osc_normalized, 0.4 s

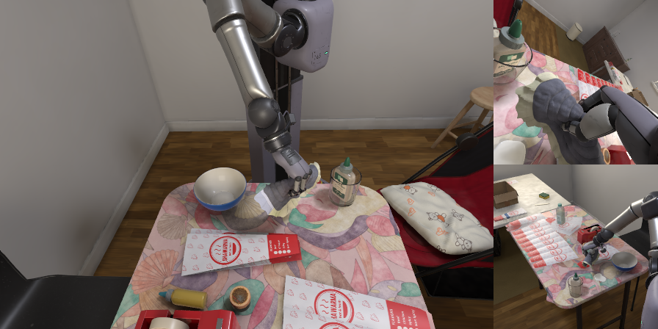R 418 -429 126, 0 0 -100, 100 -1 0, 1, tips 13 26 104, 18 39 105, 3 39 105, -11 38 102. Camera 735 -798 621, -62 44 -65, 63 77 -8

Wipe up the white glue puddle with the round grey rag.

[-0.200, 0.044, -0.029, 0.007, 0.029, 0.033, 1.00, 0.000, 0.000, 0.000, 0.000, 0.000, 0.000, 0.000, 0.000, 0.000, 0.000, 0.000, 0.000]
